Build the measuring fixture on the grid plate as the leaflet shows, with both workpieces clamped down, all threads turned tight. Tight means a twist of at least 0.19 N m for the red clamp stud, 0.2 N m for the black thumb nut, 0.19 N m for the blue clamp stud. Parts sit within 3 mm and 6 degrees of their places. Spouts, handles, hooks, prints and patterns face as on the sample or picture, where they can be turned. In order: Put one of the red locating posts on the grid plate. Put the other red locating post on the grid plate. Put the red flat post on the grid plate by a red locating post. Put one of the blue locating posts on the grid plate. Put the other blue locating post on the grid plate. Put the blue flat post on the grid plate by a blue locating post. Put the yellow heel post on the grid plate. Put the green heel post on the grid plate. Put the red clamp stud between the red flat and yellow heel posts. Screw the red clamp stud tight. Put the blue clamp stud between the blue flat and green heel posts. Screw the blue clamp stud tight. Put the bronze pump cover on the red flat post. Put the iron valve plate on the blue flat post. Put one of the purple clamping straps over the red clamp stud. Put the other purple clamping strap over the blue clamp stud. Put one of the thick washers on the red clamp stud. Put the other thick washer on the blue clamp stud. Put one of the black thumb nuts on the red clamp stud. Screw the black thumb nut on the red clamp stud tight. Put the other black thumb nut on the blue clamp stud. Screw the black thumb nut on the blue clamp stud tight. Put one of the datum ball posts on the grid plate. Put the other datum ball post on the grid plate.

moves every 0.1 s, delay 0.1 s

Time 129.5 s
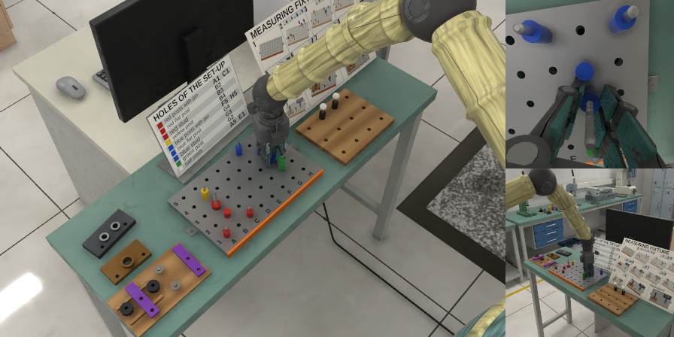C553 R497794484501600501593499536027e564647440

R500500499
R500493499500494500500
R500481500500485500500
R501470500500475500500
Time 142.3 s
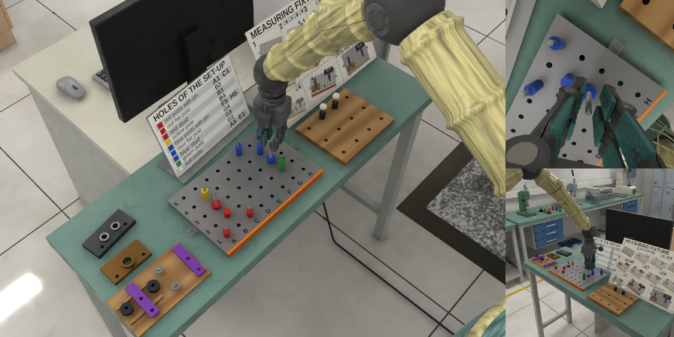C553 R498780487500600500593500463020e545632422

R494500499500442500500
R493499499500442500500
R494499497501441501500
R495500496500442501500
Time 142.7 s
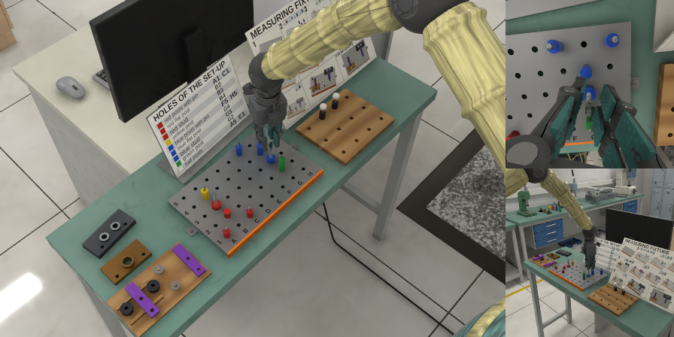C553 R495779487501600500587499549020e556635431

R496500494500442500500
R497499494501441500500
R498499494501442500500e527511516
R500499493500442500500
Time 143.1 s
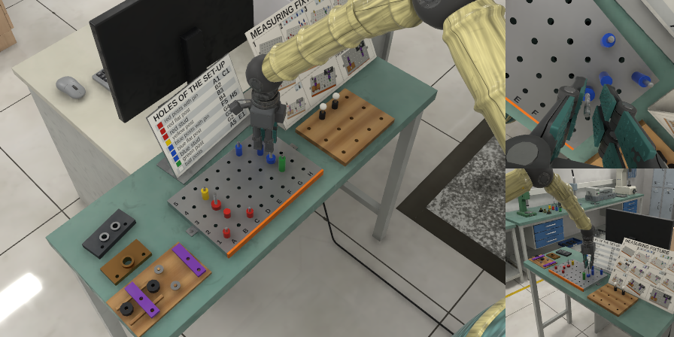C553 R494779485500600501516499599020e566638437

R502500493500443500500
R503500494500442500500
R503499495500442500500
R504499496500445500500
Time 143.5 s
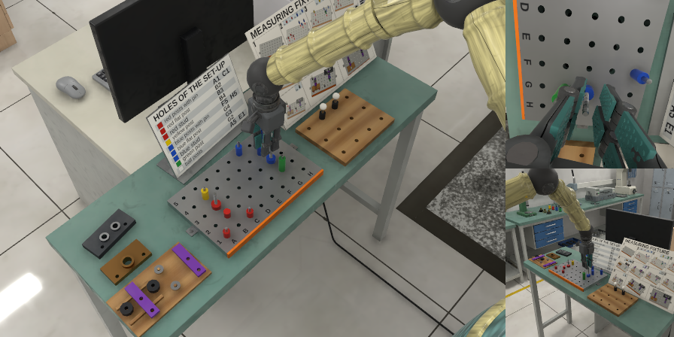C553 R495780482500600501434500575020e577644444

R505500496500453500500e522513511
R504500497500465500480
R501499500500482501500
hold
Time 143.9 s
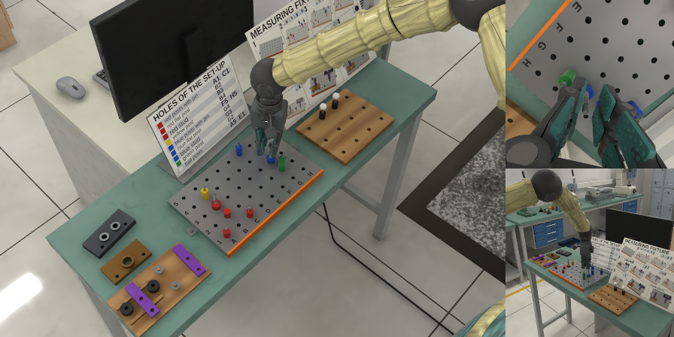C553 R496779481500600500402500522012e586649448

R498499500
R497499500500507500500
R495499501500528500500
R493500502500547500500
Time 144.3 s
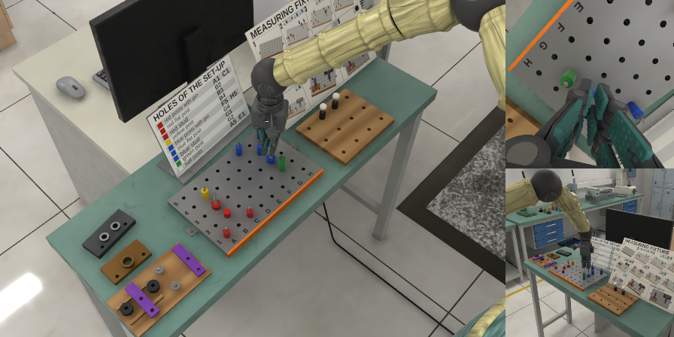C553 R497780481500600500405500530006e586649448

R493500503500556500500e478488489
R494500504500559500500e477488488
R495500505500559500500e475487487
R496500506500559500500e473486485
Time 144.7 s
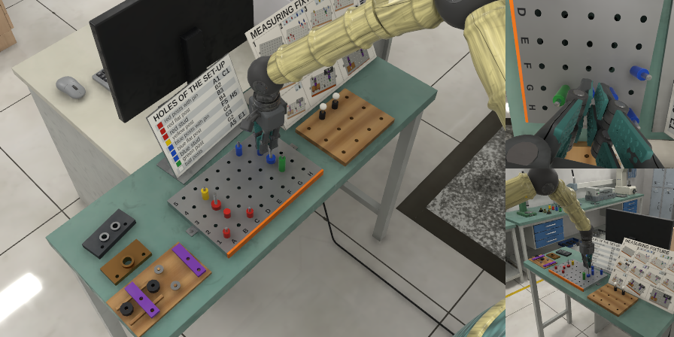C553 R495779483500600500458500591006e578644444

R498501506500560500500e473487484
R499501506501559500500e474488484
R501501505500559499500e474489483
R502501504500560499500e473490482
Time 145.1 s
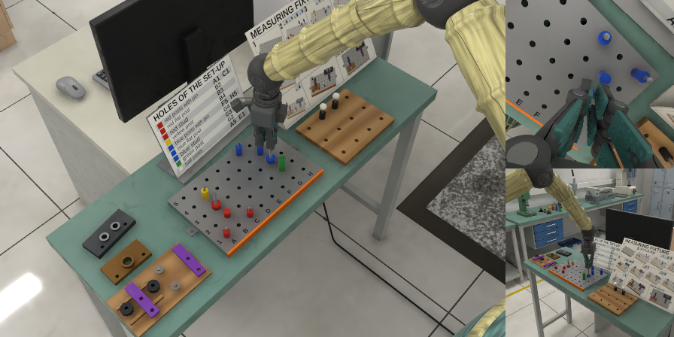C553 R495779486500600500544500590006e567639438

R503501503500560499500
R504501502500559500500
R505501501500560500500
R505501499500561499500
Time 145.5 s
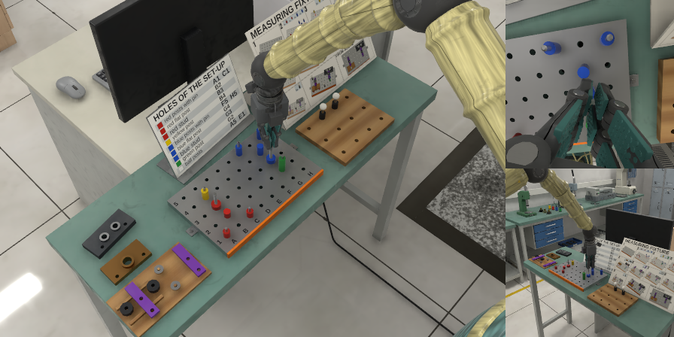C553 R497779487499600500597501522006e557635431

R505502498500560499500
R504502496500559499500e472497479
R504502495500560499500
R503502494500559499500
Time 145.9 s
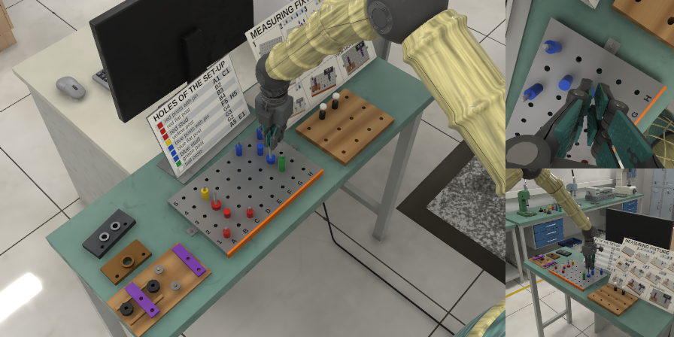C553 R499779487500600500579500438006e545632422

R502502493500560499500
R501502493500558499500
R500502494500550500500
R499502495500538500500
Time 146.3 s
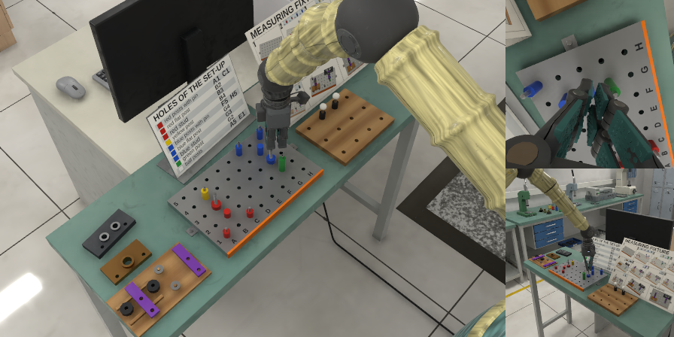C553 R500779484500600500504500400006e533632412

R499502497500521499500
hold
hold
R499502500499501500514
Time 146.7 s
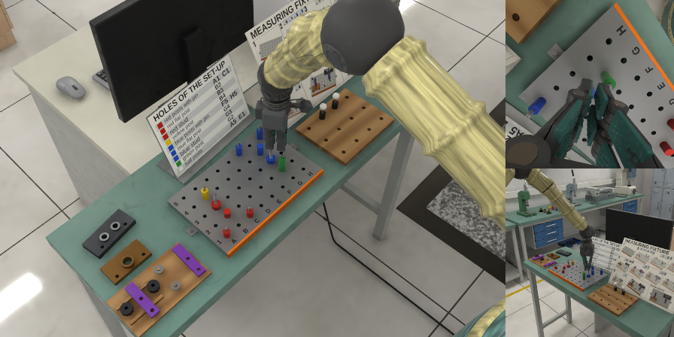C553 R500779483500600501478501402006e528633407

hold
hold
hold
R501498500501494500500
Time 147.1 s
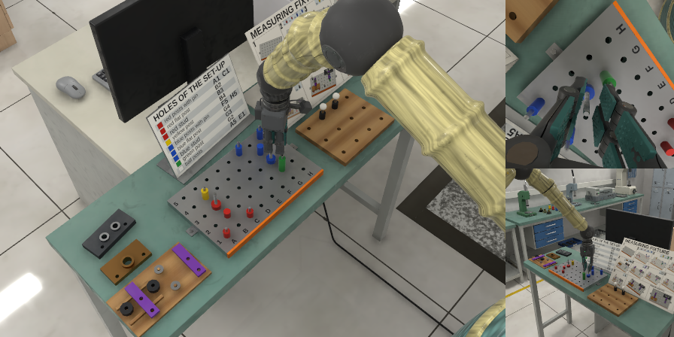C553 R500780483500600500478500403020e527634407

R500499502501473500500e515495513
R500499506500453500500
R499499507500443500500
R497500506500442500500
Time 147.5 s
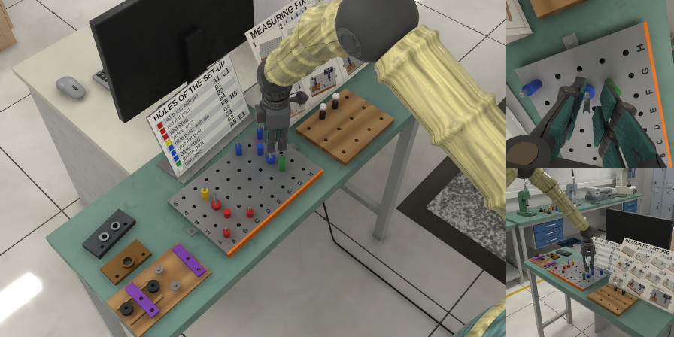C553 R500780485501600500527500404020e533632412

R495499504500442500500
R494499503500442500500
R493499503500441501500
R494500501500442501500
